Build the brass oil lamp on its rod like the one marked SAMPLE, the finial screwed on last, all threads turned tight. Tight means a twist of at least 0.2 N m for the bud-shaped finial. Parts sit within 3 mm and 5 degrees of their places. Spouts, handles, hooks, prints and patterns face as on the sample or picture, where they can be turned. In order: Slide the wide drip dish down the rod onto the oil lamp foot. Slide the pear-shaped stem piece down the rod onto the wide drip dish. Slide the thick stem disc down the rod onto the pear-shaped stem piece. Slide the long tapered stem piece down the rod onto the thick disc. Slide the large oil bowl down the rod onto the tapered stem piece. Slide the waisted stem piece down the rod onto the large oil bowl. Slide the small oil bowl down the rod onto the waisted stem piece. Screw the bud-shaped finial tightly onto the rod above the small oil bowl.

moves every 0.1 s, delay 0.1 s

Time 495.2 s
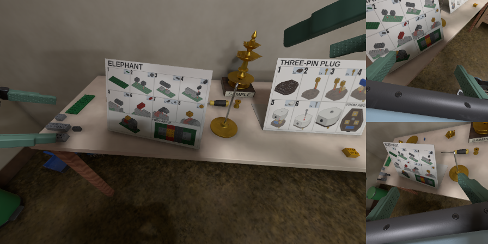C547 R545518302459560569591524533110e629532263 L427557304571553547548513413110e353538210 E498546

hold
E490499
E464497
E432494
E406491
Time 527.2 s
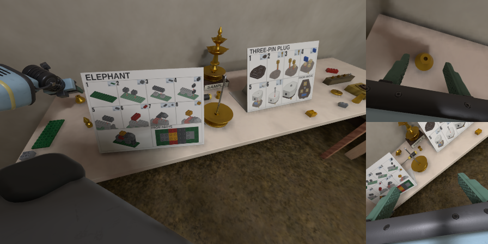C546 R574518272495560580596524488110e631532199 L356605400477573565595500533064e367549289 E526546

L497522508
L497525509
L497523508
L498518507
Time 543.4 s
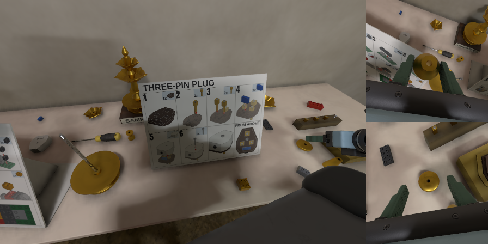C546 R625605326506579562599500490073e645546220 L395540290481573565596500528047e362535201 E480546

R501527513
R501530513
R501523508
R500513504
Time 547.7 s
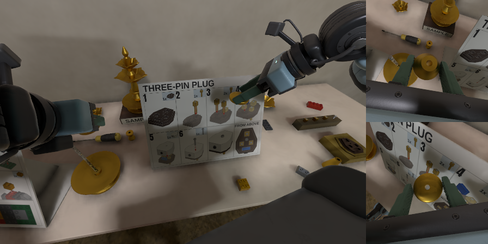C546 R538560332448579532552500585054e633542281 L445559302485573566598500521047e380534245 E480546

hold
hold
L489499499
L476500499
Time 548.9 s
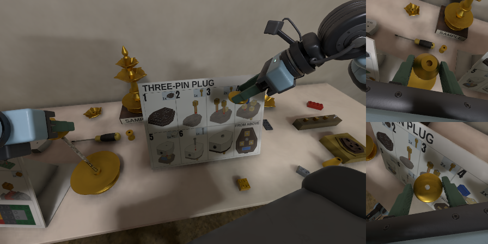C546 R538560332448579532553500585054e632541282 L426562301486573567598500520047e369539227 E480546

hold
hold
hold
hold
L500510500
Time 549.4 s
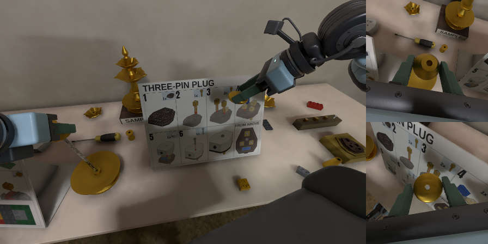C546 R538560332448579532553500585054e632541282 L426564301486573567598500520047e369540226 E480546

L500523500
L500535500
L501542500
L501545500e500521497
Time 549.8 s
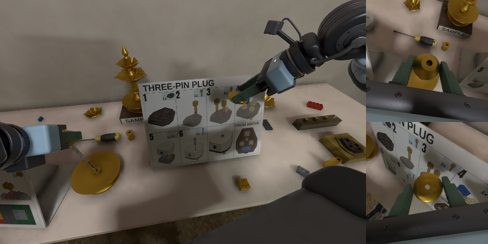C546 R538560332448579532553500585054e632541282 L426573301486573567598500520047e368545226 E480546

L500543500e500519496
L500543499500500499500e500520495
L501542499
L501536500
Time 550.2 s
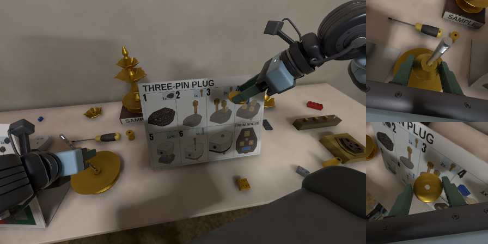C546 R538560332448579532553500585054e632541282 L426593301486573567598500521047e368555224 E480546

L501531499
L501523499
L501516500
L501508500
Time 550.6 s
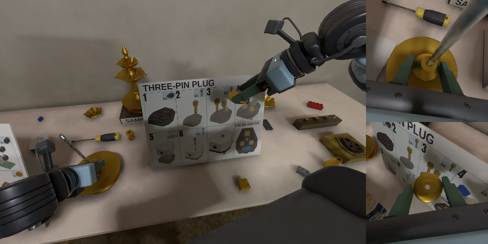C546 R538559332448579532553500585054e632541282 L426606301486573567598500521047e369563223 E480546

hold
hold
hold
L501499500500500500517
hold
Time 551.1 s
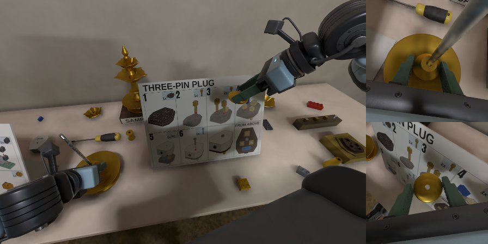C546 R538559332448579532553500585054e632541282 L426609301486573567598500521047e369564223 E480546

hold
hold
hold
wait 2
R490499496 L500491497
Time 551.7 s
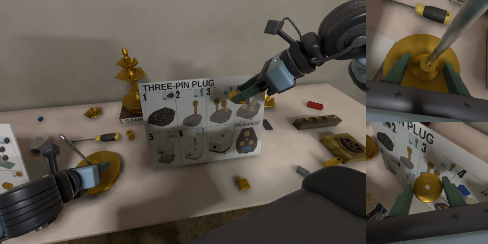C546 R538560332448579532553500585054e632541282 L426609301486573567598500521064e369564223 E480546

R478500492e490495514 L500479494e497487499
R464500487e482493523 L500467493e496480500
R455499483500499501500e473492531 L501459494e497477502
R451500482e467493534 L500456501498500500500
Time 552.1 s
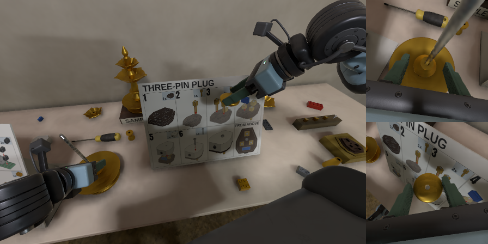C546 R529560329448579532553500585054e627539288 L426601299486573567598500521064e368559223 E480546

R450500482 L498454512497500500500
R450500482 L497455520496500499500
R450500482500499500500 L496458523496500499500
R451500483 L494458523495499499500
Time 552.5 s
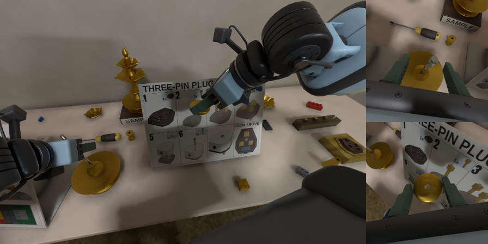C546 R507561321448579532552500585054e610537304 L426581303486576564598500521064e369549227 E480546

R450500483 L491457522494499499500
R450499483500499500500 L486458519492499498500
R450499482e446483513 L480461515491498498500e507476509
R449499482501498501500e447483508 L470468506489496497500e502478500
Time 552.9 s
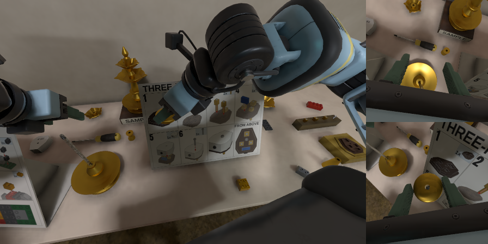C546 R485561314448579531551500586054e586534315 L421563313487582556598500522064e372539234 E480546

R450498482501497501500e448490505 L461477496488496497500e498487494
R450497481500496500500e448493502 L455482491490497498500e494492487
R450497481500496500500e447494498 L453485488492498498500
R451497482500495501500e452495495 L453487487494498498500
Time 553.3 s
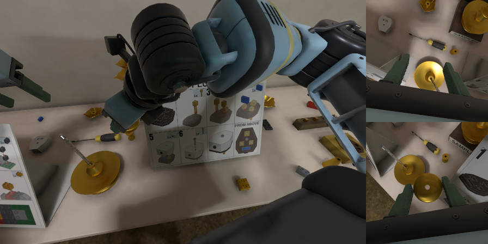C546 R462560305446579529548500588054e562528317 L406551312489591541596500527064e372532231 E480546

R454497483500495501500 L453488488495499499500
R463497486500496501500 L454489488495499500500
R475497491500497501500 L457490488496499499500
R488498496 L467492491
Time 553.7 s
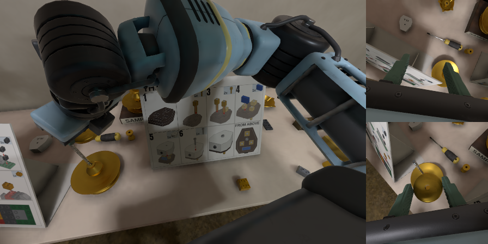C546 R442559298444579526542500591054e543526315 L385545306491594533596500529064e369530224 E480546

L477494494498500500500
L490497497
hold
L500500500
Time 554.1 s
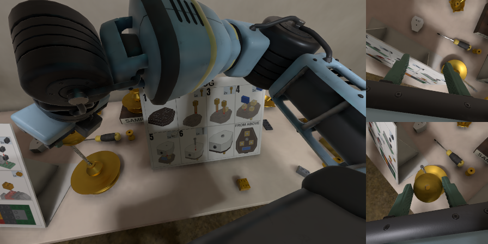C546 R439559297444579525541500591054e540526314 L374543303492595530596499529064e368530222 E480546

hold
R499499500
R491499502
R482500505
